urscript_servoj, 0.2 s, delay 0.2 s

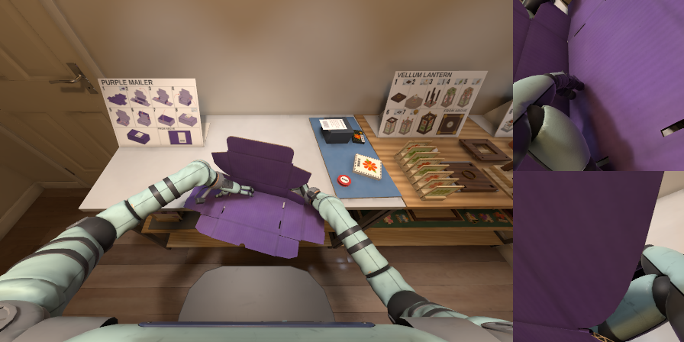R joints 7 22 -20 95 75 -26 34, 476 -95 847, 19 92 -34, 98 -20 0, 21, tips 12 21 105, 18 55 106, 3 55 105. L joints 37 36 -47 90 91 -66 -33, 440 87 797, 9 -1 -100, -4 100 -2, 81, tips 12 32 89, 17 -110 90, 1 -111 91. Torso joints 291. Base. Head 0 49. Camera 107 0 1411, 60 0 -80, 0 -100 0
servoj([0.1261, 0.3796, -0.3514, 1.6510, 1.3140, -0.4591, 0.5999]) # right
rq_move(188) # right
set_thumb([0.012, 0.021, 0.105]) # right
set_index([0.018, 0.055, 0.106]) # right
set_middle([0.003, 0.055, 0.105]) # right
servoj([0.6429, 0.6310, -0.8266, 1.5649, 1.5828, -1.1495, -0.5776]) # left
rq_move(0) # left
set_thumb([0.012, 0.032, 0.089]) # left
set_index([0.017, -0.110, 0.090]) # left
set_middle([0.001, -0.111, 0.091]) # left
set_torso([0.291])
set_base([0.000, 0.000, 0.0000])
set_head([0.0011, 0.8488])

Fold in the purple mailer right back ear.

servoj([0.1175, 0.2990, -0.3152, 1.6478, 1.1589, -0.4711, 0.6917]) # right
rq_move(255) # right
set_thumb([0.014, 0.042, 0.098]) # right
set_index([0.017, 0.039, 0.101]) # right
set_middle([0.003, 0.046, 0.103]) # right
servoj([0.6335, 0.6227, -0.8275, 1.5450, 1.5772, -1.1380, -0.5865]) # left
set_thumb([0.019, 0.029, 0.092]) # left
set_index([0.017, -0.108, 0.091]) # left
set_middle([0.000, -0.101, 0.096]) # left
set_base([0.000, 0.000, -0.0001])
